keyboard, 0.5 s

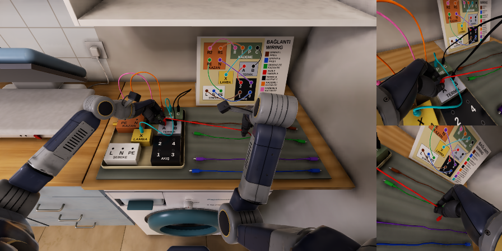R 192 445 370, 1 100 0, 25 0 97, 0, tips 15 41 126, 18 50 125, 6 45 62, -10 43 56, -22 42 51. L -100 482 456, 60 80 -9, -18 2 -98, 0, tips 15 -38 123, 16 -58 125, 6 -45 63, -10 -43 56, -22 -42 51. Base. Head 0 48. Camera 1455, 0 75 67, 100 0 0

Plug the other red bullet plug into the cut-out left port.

R> d19 f12 s1 k2 l7
